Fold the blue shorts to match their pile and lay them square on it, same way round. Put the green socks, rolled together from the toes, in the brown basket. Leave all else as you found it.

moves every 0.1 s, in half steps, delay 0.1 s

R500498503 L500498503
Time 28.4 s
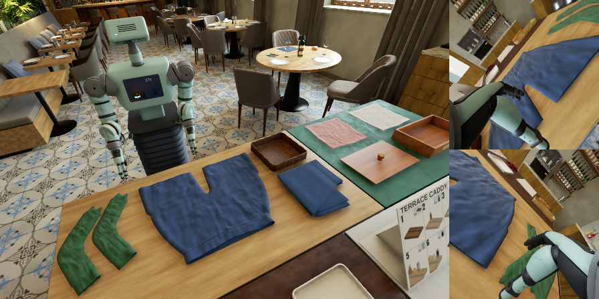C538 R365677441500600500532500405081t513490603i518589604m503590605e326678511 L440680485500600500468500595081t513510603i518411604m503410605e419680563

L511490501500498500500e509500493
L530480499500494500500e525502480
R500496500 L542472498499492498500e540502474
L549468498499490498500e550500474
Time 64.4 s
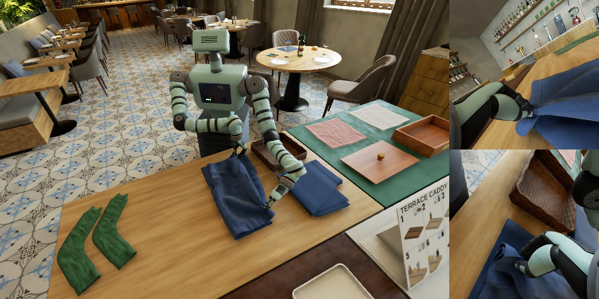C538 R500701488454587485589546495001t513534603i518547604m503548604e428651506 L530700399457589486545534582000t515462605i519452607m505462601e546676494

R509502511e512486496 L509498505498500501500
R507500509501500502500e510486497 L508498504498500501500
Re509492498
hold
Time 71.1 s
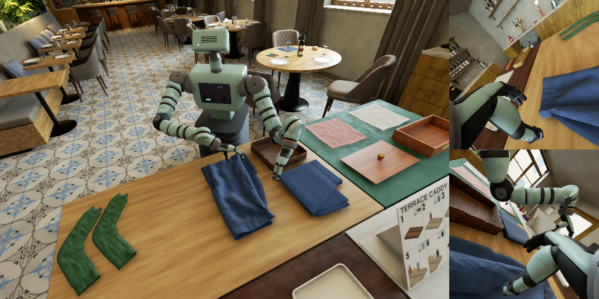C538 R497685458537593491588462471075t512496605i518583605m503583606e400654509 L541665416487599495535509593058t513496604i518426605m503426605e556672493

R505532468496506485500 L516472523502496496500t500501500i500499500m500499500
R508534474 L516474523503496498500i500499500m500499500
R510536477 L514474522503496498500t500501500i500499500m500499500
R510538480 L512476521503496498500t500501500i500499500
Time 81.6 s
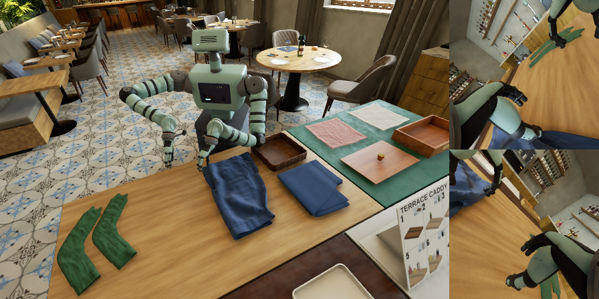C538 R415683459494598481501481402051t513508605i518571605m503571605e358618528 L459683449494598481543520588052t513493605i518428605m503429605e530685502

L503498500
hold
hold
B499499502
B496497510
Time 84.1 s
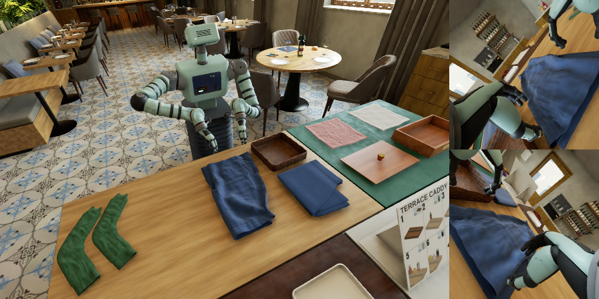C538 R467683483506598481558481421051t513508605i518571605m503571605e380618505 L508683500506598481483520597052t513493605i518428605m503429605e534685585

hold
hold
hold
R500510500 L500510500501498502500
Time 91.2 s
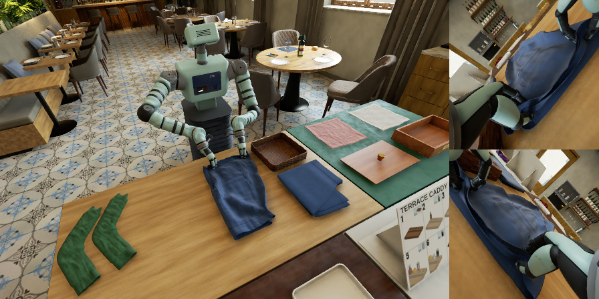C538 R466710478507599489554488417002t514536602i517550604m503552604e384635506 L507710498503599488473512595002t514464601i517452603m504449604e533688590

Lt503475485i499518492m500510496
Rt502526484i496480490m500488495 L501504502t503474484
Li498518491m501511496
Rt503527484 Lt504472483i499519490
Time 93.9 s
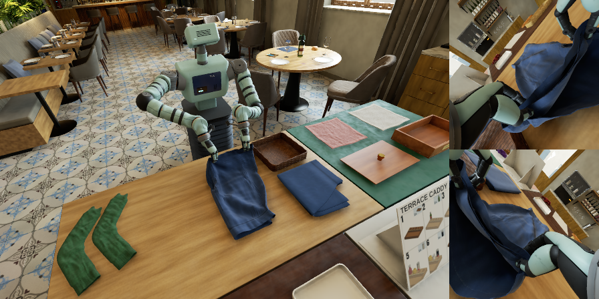C538 R469688468500600501554501416000t514536602i517548605m503547605e388617503 L512688487500600500472500596000t517463603i517453605m503455604e535674572

R506474482502500503500 L506476482506500501500i499524487
R505480486502500503500 L505480486
Lt501469480
R501496502
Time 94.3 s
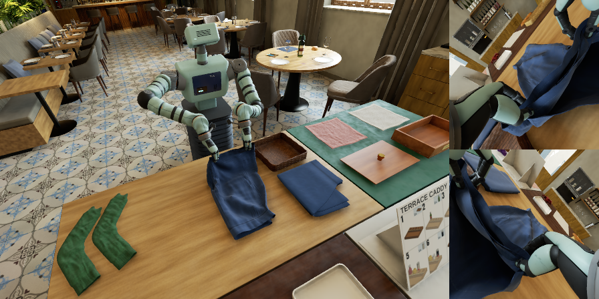C538 R471684464498600504554504416000t514536603i518548605m505548605e391614503 L513684483499600504472496596000t518463603i517453605m503456604e534669567

L501496504500500500500
hold
L500498503
hold
hold
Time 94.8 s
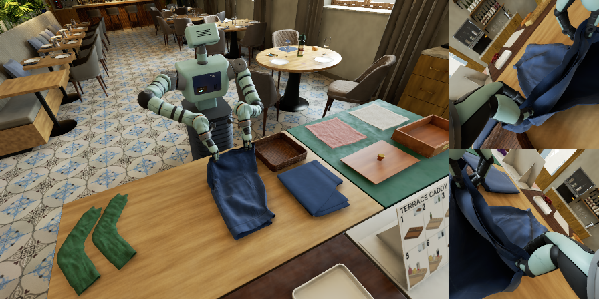C538 R471684464498600503554504416000t514536603i518548605m505548605e391614503 L513684483499600504472496596000t518462603i518453605m503456604e534669567

R497498502 L500496503
hold
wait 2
Lm501509495
hold
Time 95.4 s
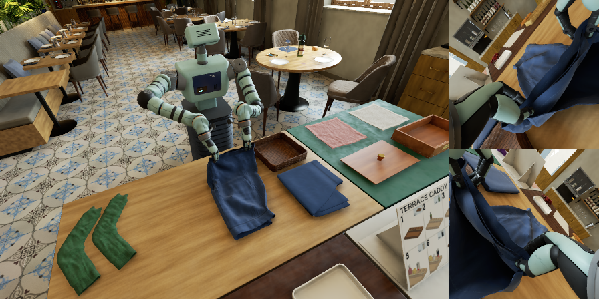C538 R470684464498600503554504416000t514536603i518548605m505548605e391615503 L513684483499600504472496596000t519462603i518453605m503457604e534669567

hold
hold
hold
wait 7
B502500500
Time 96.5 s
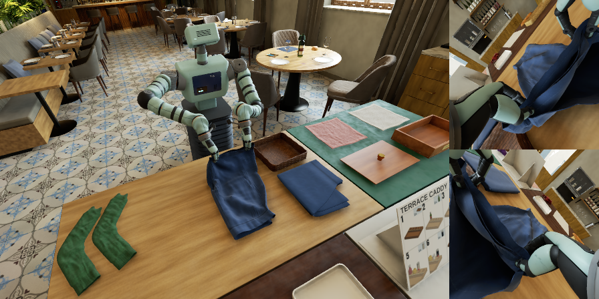C538 R470684464498600503554504416000t514536603i518548605m505548605e391615503 L513684483499600504472496596000t519462603i518453605m506457604e534669567

B510500500
B521500500
B533501500
L504504492501500502500 B542501500
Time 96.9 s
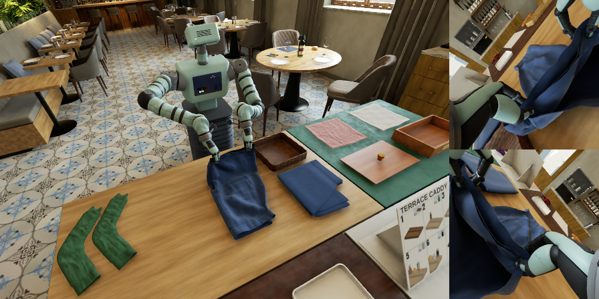C538 R473684457498600503554504416000t514536603i518548605m505548605e395615495 L516683476500600503472497596000t519462603i518453605m506457604e538668559

B550501500
B554501500
B556501500
B554500501
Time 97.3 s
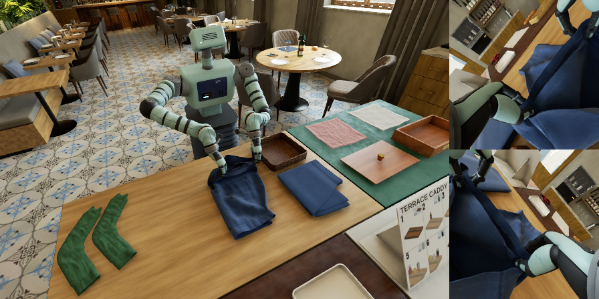C538 R483685434498600504554504416000t514536603i518548605m505548605e403615474 L525684453499600504472496596000t519462603i518453605m506457604e546669537

B550500501
B544501500
B536501500
B525500500
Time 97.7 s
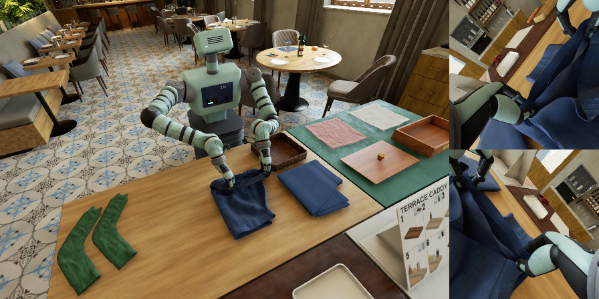C538 R490685416498600504554504416000t514536603i518548605m505548605e410614455 L532684435499600504472496596000t519462603i518453605m506457604e554669519

B513500500
L497492510
hold
hold
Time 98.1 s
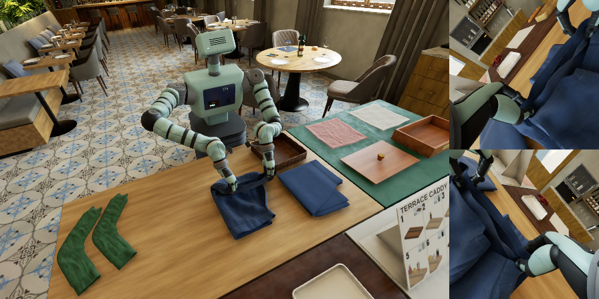C538 R491684414498600503554504416000t514536603i518548605m505548605e411614452 L533683433499600504472496596000t519462603i518453605m506457604e555669516

hold
R504502495
hold
hold
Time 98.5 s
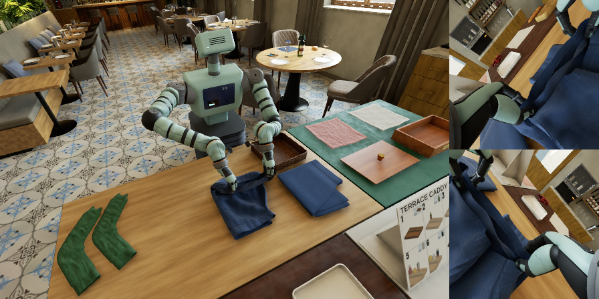C538 R491685413498600504554504416000t514536603i518548605m505548605e412615452 L534684432499600504472496596000t519462603i518453605m506457604e555669516

hold
hold
hold
hold
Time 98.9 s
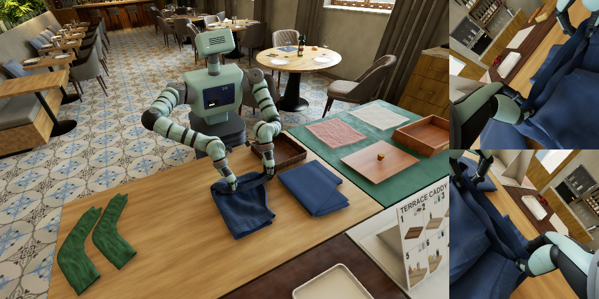C538 R491684413498600503554504416000t514536603i518548605m505548605e412615452 L533684433499600504472496596000t519462603i518453605m506457604e555669516

R504502495 L505500494
R506504488501500502500 L507504487503500500500
R505506484504500502500 L508506484
R506506482 L508508481503500500500
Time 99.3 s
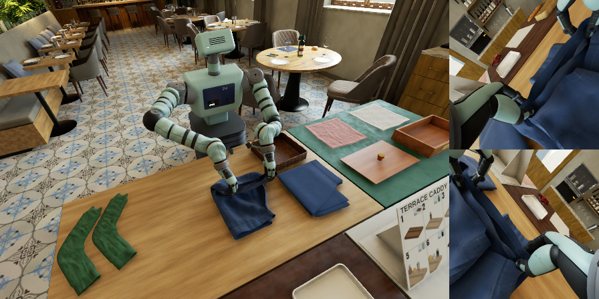C538 R492685411497600504554505416000t514536603i518548605m505548605e413615452 L535685430499600505472495596000t519462603i518453605m506457604e555668515

R508508481501500502500 L510510480504500502500
R508510481502500503500 L510512480504500502500
R505512481502500503500 L510516480503500500500
R505512481502500503500 L508516481503500500500
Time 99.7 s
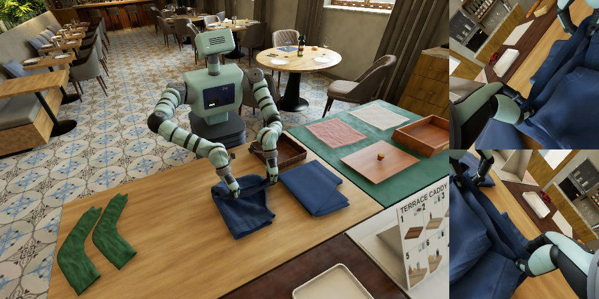C538 R494689406495600507554509416000t514536603i518548605m505548605e418619452 L537689425498600509472491596000t519462603i518453605m506457604e554663512

R505514481504500502500 L508516484504500502500
R505516484504500502500 L509516485504500502500
R503516485502500503500 L507520487504500502500
R505516486502500503500 L507520487504500502500
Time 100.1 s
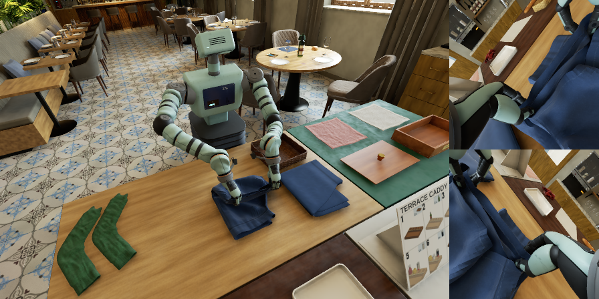C538 R495692402493599511554512417000t514536603i518548605m505548605e422622452 L538693421496599512473487595000t519462603i518453605m506457604e553661510

R505516486504500502500 L506520488504500502500
R501516489504500502500 L504518489503500500500
R501516492502500503500 L505518494503500500500
R501514494502500503500 L505514496503500500500
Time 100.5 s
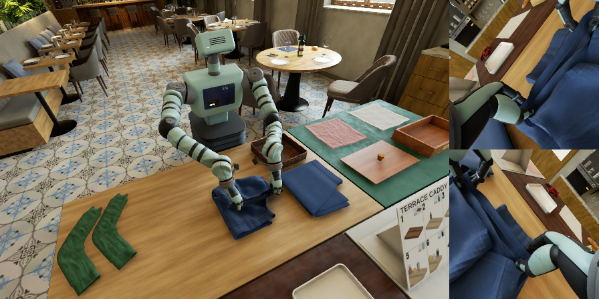C538 R495697399492599514553516417000t514536603i518548605m505548605e427626452 L539698418495599515473484595000t519462603i518452605m506457604e550658507

R500506497 L504506499
hold
hold
hold
R498500497 L500502500
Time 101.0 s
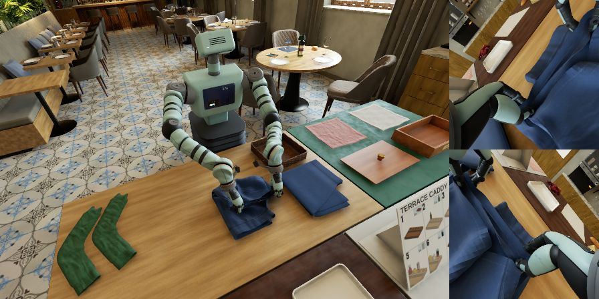C538 R496699398491598515553518417000t514536603i518548605m505548605e430628452 L540700417495599516473483595000t519462603i518452605m506457604e549656506

R498504491497500500500 L501506494t499471481i498524487
R501502489493500498500t502522489i499483492m499492496 L504504492496500498500t497479488i499517492m498505497
R504498489491500495500t500506497i499493497m499498498 L505498491492500496500t495495497i499508497m498500499
R505496491489500493500t499488502i501506500m499508500 L505496491489500496500t494513501i501494500m499490501
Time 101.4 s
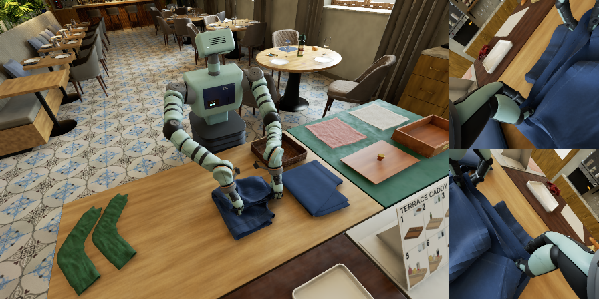C538 R496700396491599513554516417000t514536603i516548605m505548605e431630453 L540701415495599515473484595000t519462603i517452605m505457604e548655505

R504494489488500494500t499492502i503502500m500503500 L505496491488500497500t494509502i502498501m500494502
R505494491489500496500t498486502i502507501m500508501 L505496491488500497500t494514501i502493500m500490501
R507496492491500495500t499493501i501503501m500502501 L503496490489502496500t497507501i501497500m500496501
R505496491489500493500t500492500i500507500m500507500 L503496490489502496500t499508500i500493500m500492500
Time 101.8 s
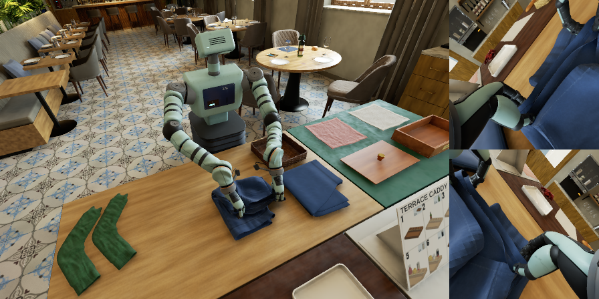C538 R498700392496600505554506416016t513525605i518554606m504554605e431631453 L542701412498600506473494596015t513474604i518447605m504447605e549656505

R505496491489500493500t500490500i500511500m500511500 L503496490489500499500t500510500i500489500m500489500
R507496489491500495500t500489500i500512500m500512500 L506496488489500499500t501512500i500487500m500488500
R507496487491500495500 L507494487489500496500
R508494484489500493500 L507492487489500496500t500505500
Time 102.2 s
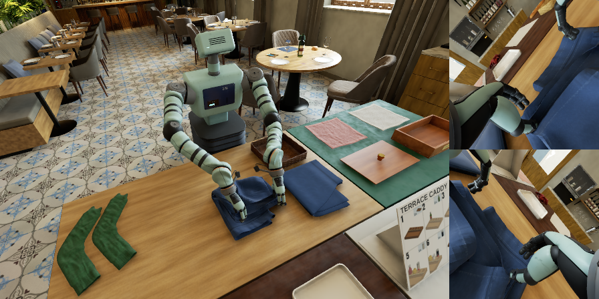C538 R499700389501600498554498416039t512514605i518565606m504565606e431632453 L543701408501600498473502596038t513486604i518435605m504435606e549656505

R508492484488500491500 L506492485488500497500
R507490487488500491500e511502501 L507490487486500498500
R507486487487500493500t500499500i500501500m500501500 L507488487485500497500t500501500m500499500
R506480488487500493500 L506484488486500495500
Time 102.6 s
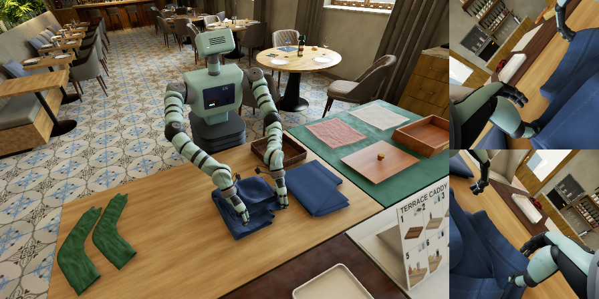C538 R501699385506599491554489416043t512512605i518567606m504567606e432632453 L544700404503599490473510596044t513489604i518432605m504433606e549655505

R504476489488500491500t500498500i500502500m500502500 L505476491486500495500t500502500i500498500m500498500
R503462490488500491500 L504462492486500495500
R501450494489500493500t500498500i500502500m500502500 L504452492488500497500t500502500i500498500m500498500
R498450501t500498500i500502500m500502500 L502450499t500502500i500498500m500498500
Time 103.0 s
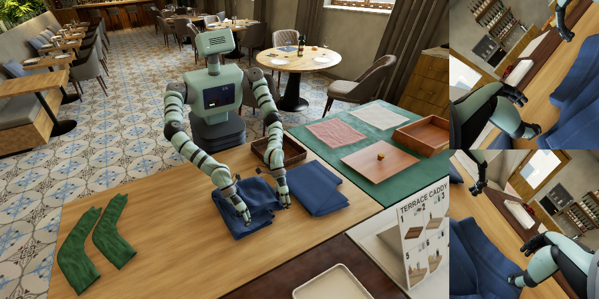C538 R503694381512598481553478418046t512510605i518569606m504569605e431631453 L546696401506598480474521594047t513490604i518431605m504431605e550655505

R498454507501500502500t500497500i500502500m500502500 L499452506500500500500t500502500i500498500m500498500
R497456512505500504500i500502500m500502500 L497456510506500501500t500502500i500498500m500498500
R494460518506500505500t500497500i500503500m500503500 L495458514507500502500t500502500i500498500m500498500
R490462523506500505500 L492460519508500504500t500503500i500498500m500498500
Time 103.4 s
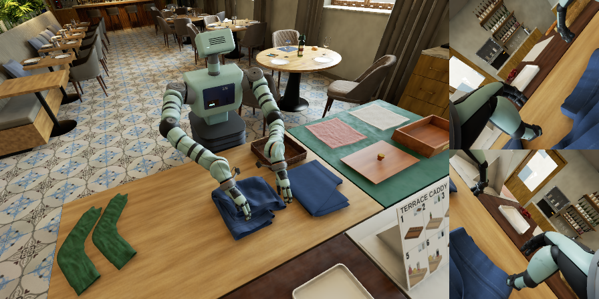C538 R502684381512597481553477418051t512508605i518571606m504571605e427625452 L545686401506598479474522594051t513492604i518429605m504429605e552653505

R486464528506500505500t500497500i500503500m500503500e486468498 L490460523510500503500i500498500m500498500e508486497
R486464531508500504500 L488462527508500501500t500502500i500498500m500498500
R484468535508500504500t500497500i500502500m500502500 L486464531507500502500t500502500i500498500m500498500
R484472538506500505500 L486468534507500502500t500502500i500498500m500498500
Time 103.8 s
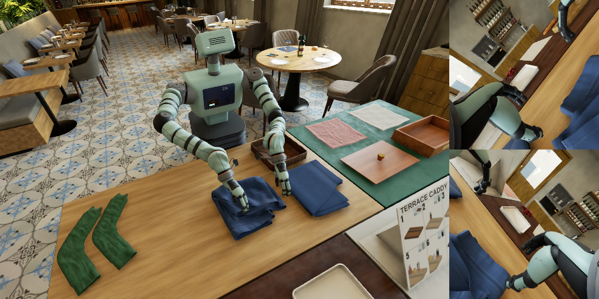C538 R500677387509599486553483417057t512505605i518574606m504574605e423618452 L543678405505599485473516595056t513495604i518427605m504427605e554652505

R482472539506500505500i500502500m500502500 L487472535507500502500t500502500i500498500m500498500
R484476541506500505500 L487476535507500502500t500502500m500498500
R485480539505500504500 L487476533507500502500
R490488523 L492484522
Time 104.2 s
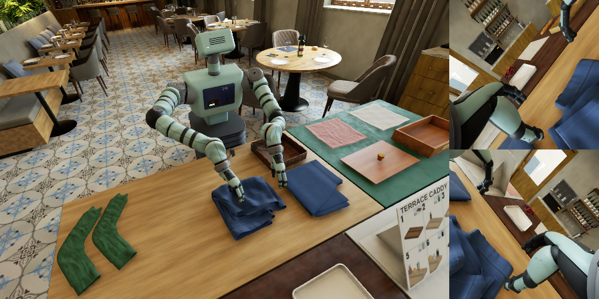C538 R495671396505599491554489416061t512503605i518576606m504576605e415611452 L540671413503599490473510596060t513497604i518424605m504424605e555655507

R496494508
hold
hold
hold
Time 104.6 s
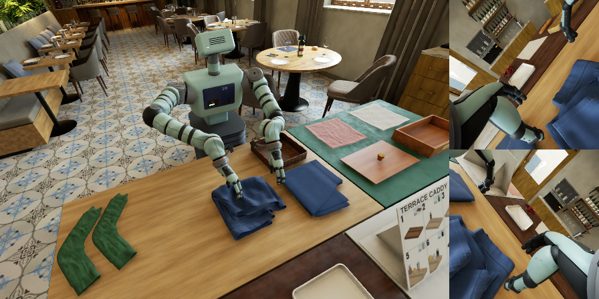C538 R494670397505600492554490416061t512503605i518577606m504577605e414611452 L539670415502600492473509596061t513498604i518424605m504424605e555655507

hold
R501496504
R501496504
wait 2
L498496504
Le522478498
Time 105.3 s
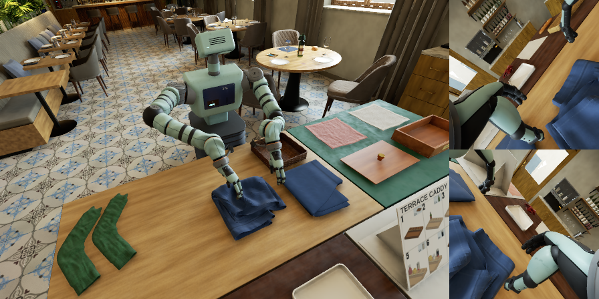C538 R495670398505600492554490416061t512503605i518577606m504577605e414611452 L539670415502600492473509596061t513498604i518424605m504424605e555655507

Le543456497
Le545446496
Le539444495
Le534440494
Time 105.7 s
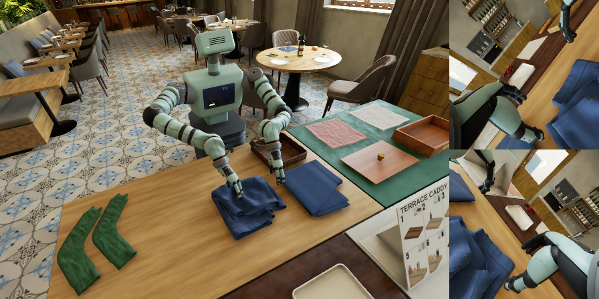C538 R495670398505600492554490416061t512503605i518577606m504577605e414611452 L539671415503600491473509596061t513498604i518424605m504424605e562648507

Le526438495
Le515452496
L501496504
hold
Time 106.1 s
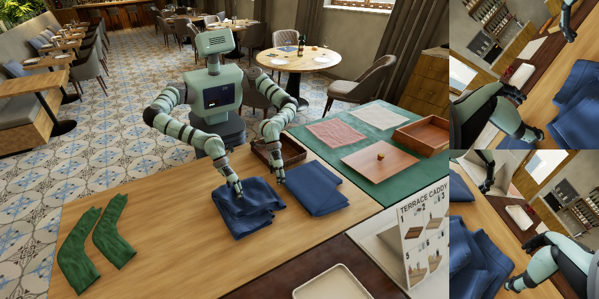C538 R495670398505600492554490416061t512503605i518577606m504577605e414610452 L539670415502600491473509596061t513498604i518424605m504424605e569635506

hold
hold
R492500516500494500500t501501500m500499500 L492500516499496498500
R485504529499488498500t501499500m500501500 L485504529499492498500
R480506536498486497500 L478508537497492500500
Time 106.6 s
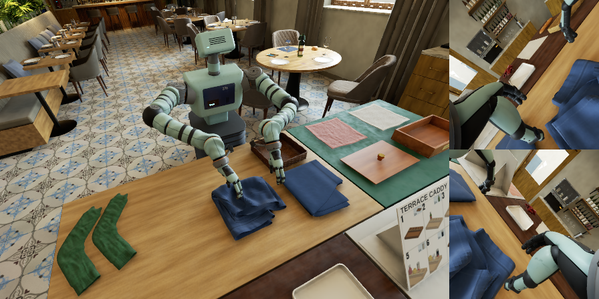C538 R494671399505600492555491417061t512503605i518577606m504576605e413610453 L539671416503600491472509596061t513498604i518424605m504424605e569636507

R478506537498484497500 L476508541496492498500
R476508541498482497500 L476510544496490498500
R476510544498482497500t500499500i500501500 L476512544497490500500
R474512545500480497500 L474512545496488498500e502512503
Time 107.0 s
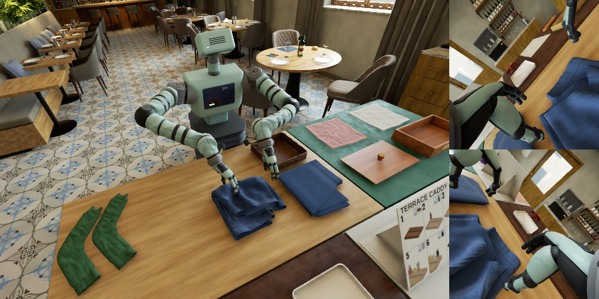C538 R489673408509599490566487426062t513502605i518577606m504577605e401612455 L533674426505599488465513593061t513498604i518424605m504424605e572640510

R474512545500480497500e463502511 L474512548496488498500
R474510545498480497500e464498513 L474510548498490497500
R474510545498480497500t500499500m500501500 L472510549498490497500
R474512545498480497500 L472512549497488500500
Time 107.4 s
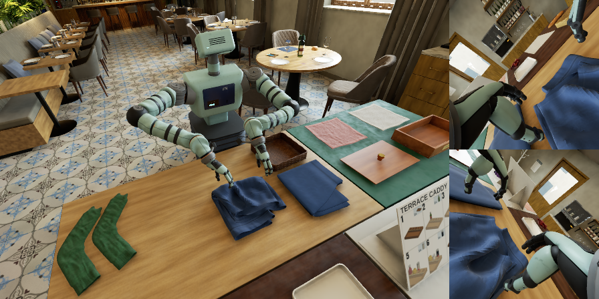C538 R483676417513599490576484437064t513501605i518577606m504577605e392612458 L527677435508599486457516589061t513498604i518424605m504424605e572644511

R476510544498482497500i500501500 L474512545497488500500
R478510543498482497500 L475512542498490497500
R479510539499482498500t500499500 L478510540498492497500
R481508535499484498500 L481508538497492500500
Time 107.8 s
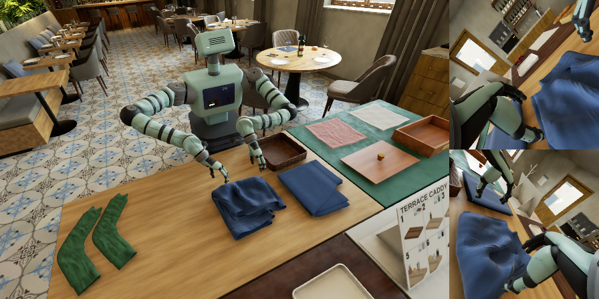C538 R478679426516598490584481449065t513501605i518578606m504578605e384613462 L522680445510598484450519585061t513498604i518424605m504424605e569649511

R483506531500488497500 L485508532497492500500
R492502519 L490502520
R498498507500498500500
hold
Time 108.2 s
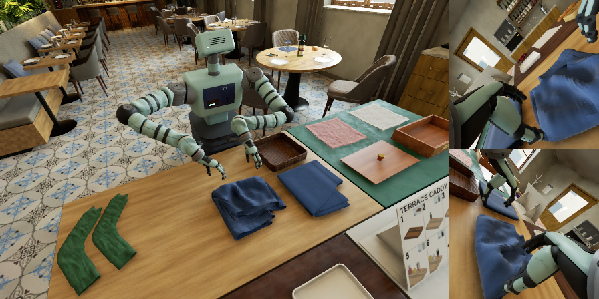C538 R475680431518598491587479455066t513500605i518578606m504578605e381613463 L519682450511598482447521582061t513498604i518424605m504424605e568652512

R502498503
hold
hold
R501508504t500501500i499501500 L498508504
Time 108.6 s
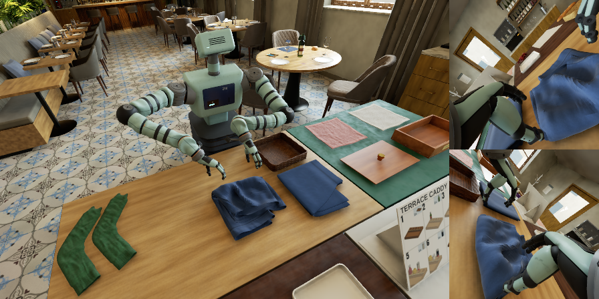C538 R475680431518598491587479455066t513500605i518578606m504578605e382613463 L519682450511598483447521582061t513498604i518424605m504424605e568652511

R502520506500502500500t500506501i499498500m500498500 L497520502
R502528506499502498500t500501500i500501500m500499500 L497526500499500498500
R504530505499502498500t500505500i500497500m500498500 L497528500
R504532505499502498500t500498499i500500499m500501500 L497532500
